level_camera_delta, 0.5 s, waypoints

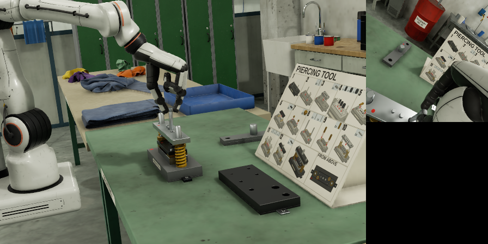R -60 281 1316, 0 100 0, 98 0 20, 1, tips 21 51 176, 23 82 178, 9 64 89, -14 61 79, -31 59 72. Base. Camera 469, -2 24 97, 100 9 0

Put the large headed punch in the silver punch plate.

R499504500500500494499t502510498i501490497m500500500r500500500l501500500 B500500500
